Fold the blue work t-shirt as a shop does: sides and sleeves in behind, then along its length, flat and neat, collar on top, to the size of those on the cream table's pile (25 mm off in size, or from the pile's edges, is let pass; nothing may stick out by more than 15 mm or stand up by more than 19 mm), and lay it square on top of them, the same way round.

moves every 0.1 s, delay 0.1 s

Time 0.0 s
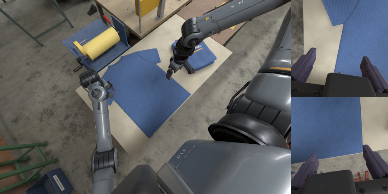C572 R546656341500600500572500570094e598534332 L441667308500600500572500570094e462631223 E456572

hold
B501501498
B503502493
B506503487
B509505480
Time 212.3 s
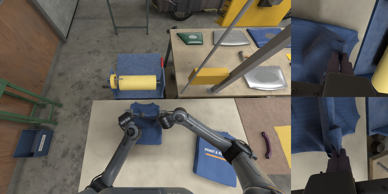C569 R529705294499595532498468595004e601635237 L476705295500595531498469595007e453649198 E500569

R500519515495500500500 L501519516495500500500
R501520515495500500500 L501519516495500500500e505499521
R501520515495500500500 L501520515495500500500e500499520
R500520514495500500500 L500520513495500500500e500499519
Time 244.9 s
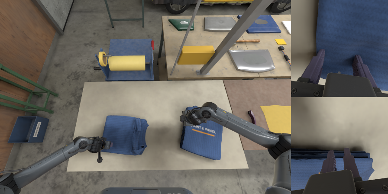C569 R569706288499599514498486599020e628607242 L429731245500600500599500490060e374619208 E500569

L484501526500515501500
L488501525500515500500
L489501527500514500500
L491501528500514500500
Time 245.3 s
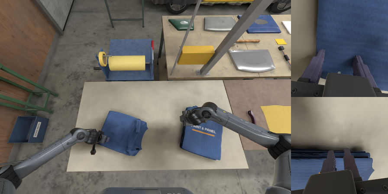C569 R569706288499599514498486599020e628607242 L422732256500600500595500468060e374618215 E500569

L494500529500514500500
L496501529500514500500
L499501529501515500500
L501500529501515500500
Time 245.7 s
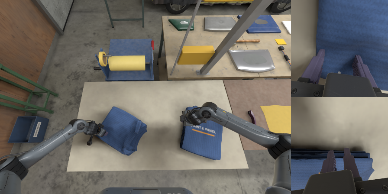C569 R569706288499599514498486599020e628607242 L419732269500600500586500449060e377619222 E500569

L503501529500514500500
L505501529500514500500
L508501529500514500500
L510501528500514500500
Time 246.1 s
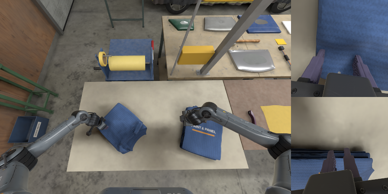C569 R569706288499599514498486599020e628607242 L419731282500600500573500432060e381621231 E500569

L512501527500514500500
L514501526500514500500
L516501525500514500500
L518501524500514500500
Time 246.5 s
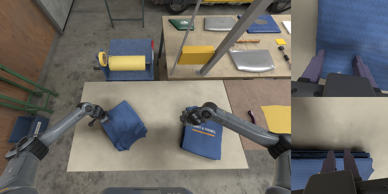C569 R569706288499599514498486599020e629607242 L424731294500600500557500418060e388623240 E500569

L520501522500514500500
L522501521500513500500
L524501518500513500500
L525501515500513500500
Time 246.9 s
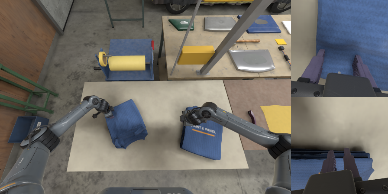C569 R569706288499599514498486599020e629607242 L432731304500600500539500408060e397624250 E500569

L525501512500512500500
L525501510500510500500
L523501508500509500500
L521501506500509500500
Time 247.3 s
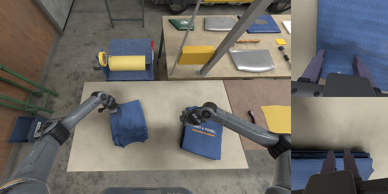C569 R569706288499599514498486599020e629607242 L443731310499600500522500402060e406625257 E500569

L519501505500508500500
L517501504500507499500
L515501503500506499500
L512501502500505500500
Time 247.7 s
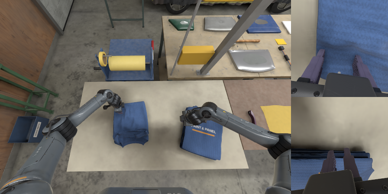C569 R569706288499599514498486599020e628607242 L451731312500600500510500400060e412625260 E500569

L510501501500503500500
L507502501500502500500
hold
L502501499
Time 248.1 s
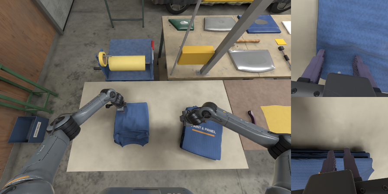C569 R569706288499599514498486599020e628607242 L455731313500600500504500400060e416625262 E500569

hold
hold
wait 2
R495501503499500500492 L501497499500501500500
R489502507 L501492499e494495502
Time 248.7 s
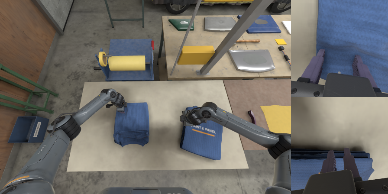C569 R569706288499599514498486599020e628607242 L455731313499600500503500400060e416625262 E500569

R481503512498500500500 L500486500
R475504516497500500500 L500482500500501499500
R471504519497500500500 L500481501
R469504519497500499500 L502482500500501500460
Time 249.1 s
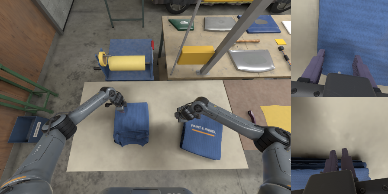C569 R559708294499599510498490599012e621611248 L456725313500600500502500400060e412623262 E500569

R469505519497500499500 L507483499500500500460
R469505519497500500500 L511485498500500500460
R469505519496500500500 L516486497
R469505520497500499500 L521487497499500500462
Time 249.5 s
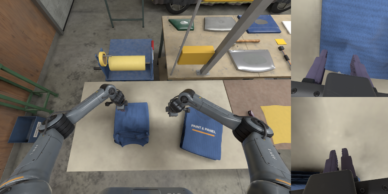C569 R545710302499600505498495600012e607616259 L459717313500600501501501400043e410621263 E500569

R470504519497500500500 L523489497
R474504517497500500500 L523492496
R480503513 L520494496
R486502508499500500500 L514496498
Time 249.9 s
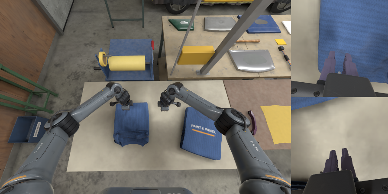C569 R533712310500600501498499600012e590618267 L469713311500600500501500400013e415621265 E500569

R494501504 L507499499
hold
R500500500 L500500500
hold
hold
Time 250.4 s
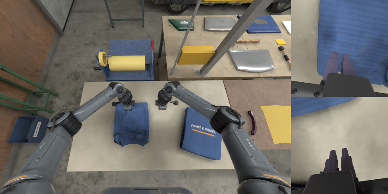C569 R530712312500600500498500600012e585618269 L472712311500600500501500400012e417622266 E500569

hold
B497502500
B488507500
B476515500
B465522500
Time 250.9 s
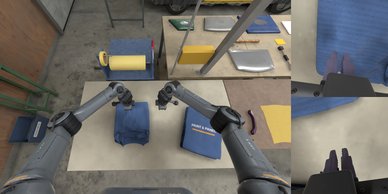C569 R531712312500600500498500600012e586618270 L472712311500600500501500400012e418622267 E500569

B456527500
B451529499
B450530499
B453528500
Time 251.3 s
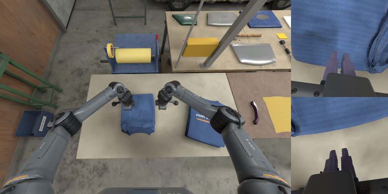C569 R530712312500600500498500600012e587618272 L472712311500600500501500400012e419621269 E500569

B460524500
B470518500
B481511500
hold
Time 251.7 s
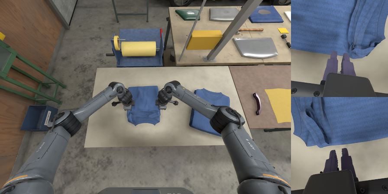C569 R530712311500600500498500600012e586618271 L471712310500600500501500400012e418621267 E500569

hold
hold
hold
hold
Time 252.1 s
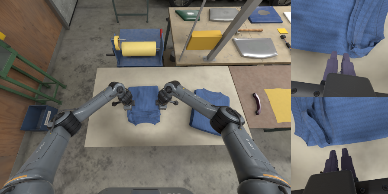C569 R531712312500600500498500600012e585618269 L472712311500600500501500400012e417621266 E500569

hold
hold
R498502501499500500497 L501502501499500500497
R495504503 L502504502
